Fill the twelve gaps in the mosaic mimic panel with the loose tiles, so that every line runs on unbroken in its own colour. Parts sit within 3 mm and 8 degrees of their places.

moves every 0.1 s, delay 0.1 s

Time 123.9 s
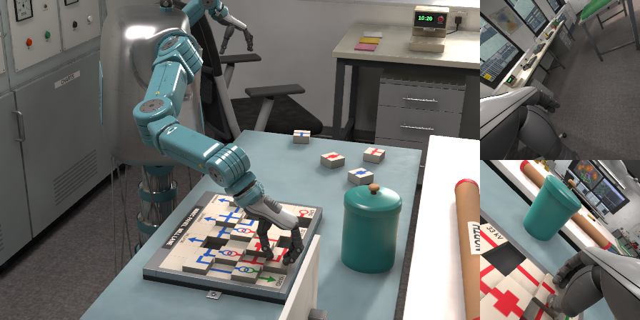C523 R521681560500600500596500471017t514530623i521560624m504563624e455631620 L497650873500600500412500452096t515512623i521394624m504394625e423648876

Rt502504500i500501500
Rm500501501
R500514498i500501501
R499507498t501496502i500509502m500508502
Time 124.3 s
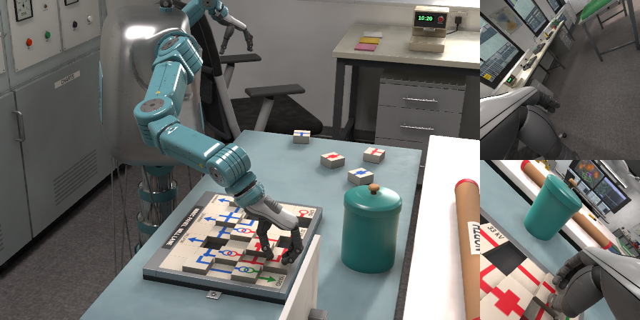C523 R521681560500600500596500471016t514530623i521560624m504563624e455631620 L497650873500600500412500452096t515512623i521394624m504394625e423648876

R499499498t501480503i500524503m500517503
R500492502t501470501i500530502m500531501
R502486509500499499500t501471500i500529500m500527500
R506485523500496499500i500517498
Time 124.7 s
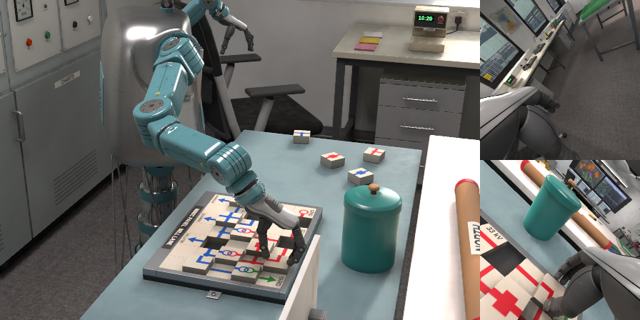C523 R522679561499600500596501471060t515509626i521584627m504585627e452630620 L498650872500600500412500452096t515512623i521394624m504394625e423648877

R509489536500493500500t500493499i500507499
R513494547500491500500
R516498553500490500500
R518500555500490500500e489506504
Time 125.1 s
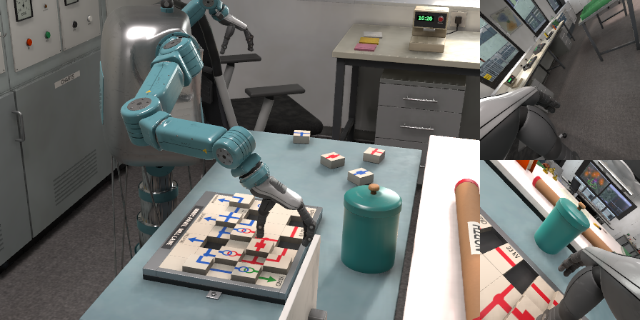C523 R526675576500600500598500481082t515498624i521595625m504596625e444630621 L498650872500600500412500452096t515512623i521394624m504394625e423648877

R519500555501489500500
R521500554501489500500
R521500553501489500500
R523500553501490500500
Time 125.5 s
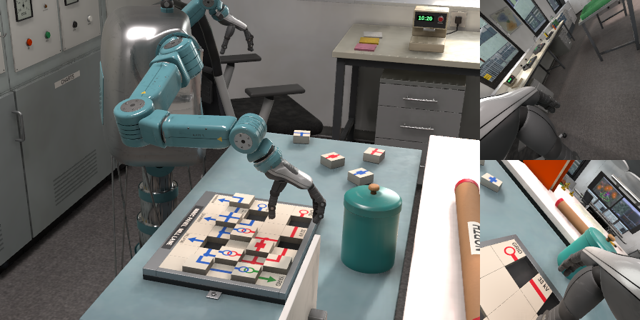C523 R534675599500600499600500496082t515498624i521595625m504596625e443630622 L498650872500600500412500452096t515512623i521394624m504394625e423648877

R524500553501490500500e513498496
R525501553500489500500e518500496
R526500551500489499500
R528500550501489499500
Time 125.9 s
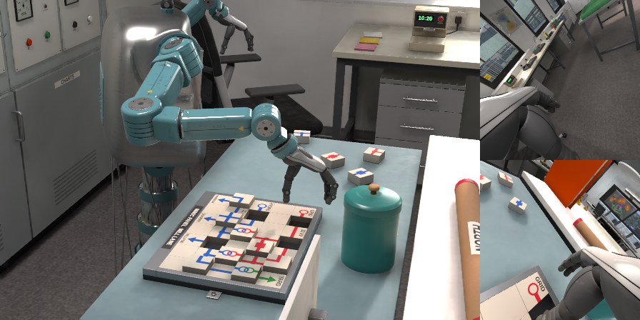C523 R544675622500600499599501511082t515498624i521595625m504596625e450629620 L498650872500600500412500452096t515512623i521394624m504394625e423648877

R528500550501489500500
R530500550500489500500
R531500549500490500500
R531500548501490500500
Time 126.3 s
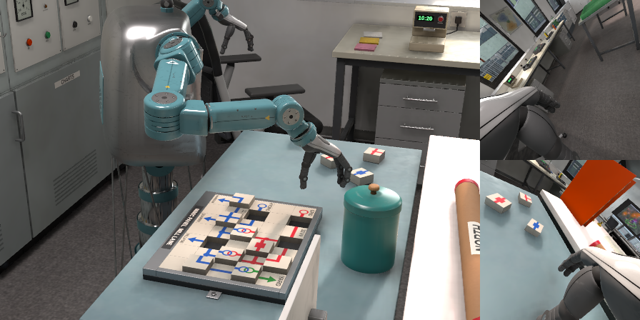C523 R556675643500600499596500527082t515498624i521595625m504596625e465623618 L498650872500600500412500452096t515512623i521394624m504394625e423648877

R532500548501490500500
R534500547500489499500
R535500545500489499500
R536500544500490500500
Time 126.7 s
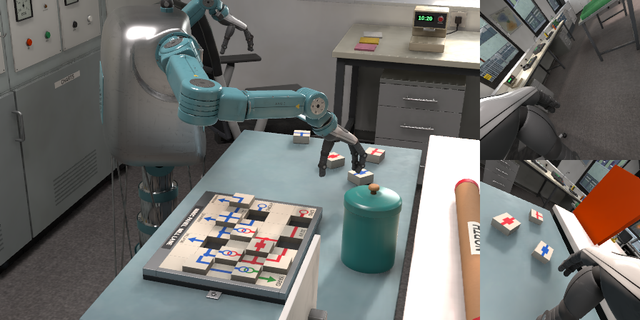C523 R569675663500600500591500541082t515498624i521595625m504596625e487614621 L498650872500600500412500452096t515512623i521394624m504394625e423648877

R535503543500491500500
R530507536500492499500
R522510526501494499500
R512508513501496500500
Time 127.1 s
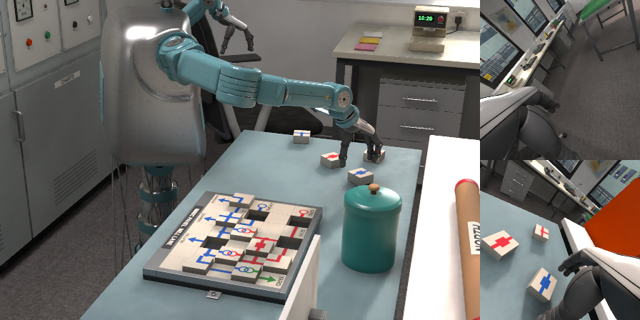C523 R582677679500600500585501552082t515498624i521595625m504596625e504610630 L498650872500600500412500452096t515512623i521394624m504394625e423648877

R504503504
R501500500500500499500
hold
hold
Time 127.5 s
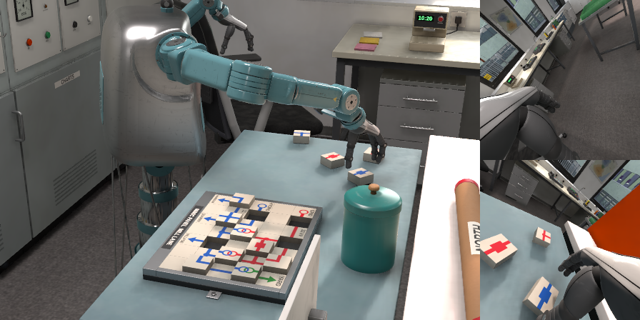C523 R584679682500600500584500554082t515498624i521595625m504596625e506610631 L498650872500600500412500452096t515512623i521394624m504394625e423648876

hold
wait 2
R499500499
hold
hold
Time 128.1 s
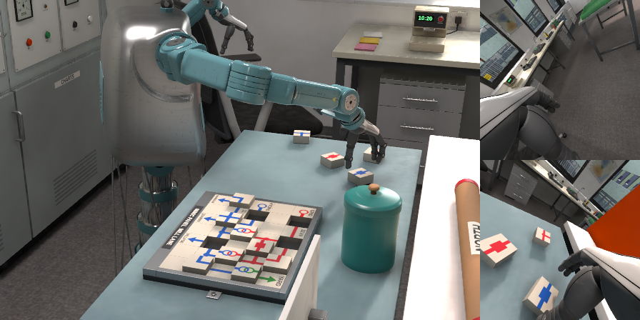C523 R584679681500600500584500554082t515498624i521595625m504596625e506610631 L498650872500600500412500452096t515512623i521394624m504394625e423648876

hold
R500511500t500506500i500495500m500495500
R501522500t500512500i500489500m500489500
R501524500t500512500i500488500m500488500
R500518500t500512500i500488500m500488500
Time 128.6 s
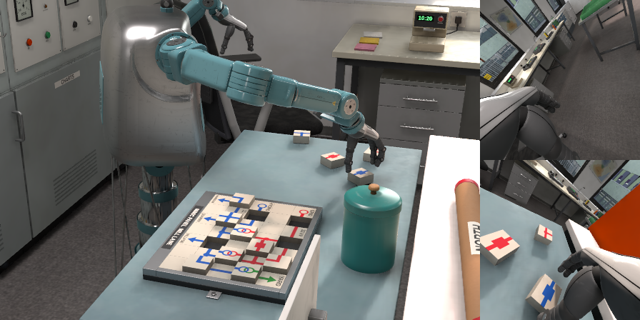C523 R584684681500600500584500554067t515506624i521588625m504589625e507612632 L498650872500600500412500452096t515512623i521394624m504394625e423648876

R500509500t500511500i500488500m500488500
R500503500t500511500i500488500m500488500
Rt500510500i500490500m500489500
R499499500t500505499i500497499m500500499
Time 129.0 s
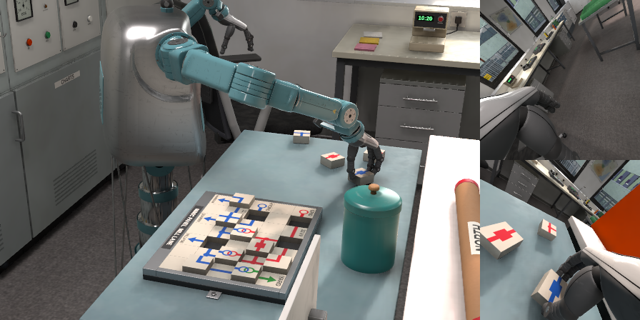C523 R585688681500600500584500554046t515514625i521576626m504576626e508612633 L498650872500600500412500452096t515512623i521394624m504394625e423648876

R499489500t501519497i500490498m500497498
R499477499t503532492i499483495m500493497
R492467493500498500500t503533491i499480495m500490497
R482466485500495501500t503535490i499476494m500486497
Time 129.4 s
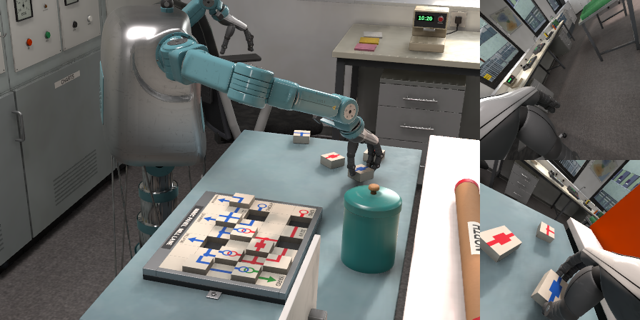C523 R584682681500600500584500554045t515517624i521576625m504577625e504611630 L498650872500600500412500452096t515512623i521394624m504394625e423648876

R470476474500492500500
R461489467500489500500
R456497463500488500500
R456499463500488501500e452515486
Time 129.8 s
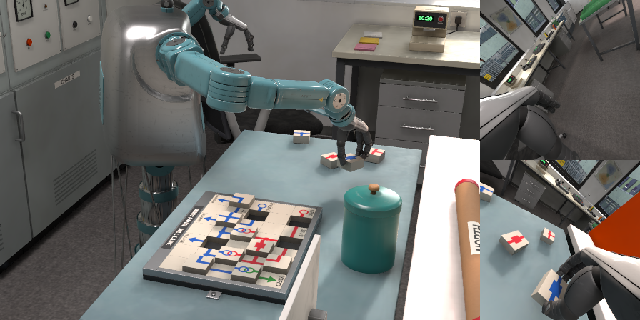C523 R571673669500600500576500564044t515516624i520575625m504576626e487614621 L498650872500600500412500452096t515512623i521394624m504394625e423648876

R456500462500488501500e452517489
R456501463500487501500e454519493
R456501462500487500500e459519497
R456501462500488501500
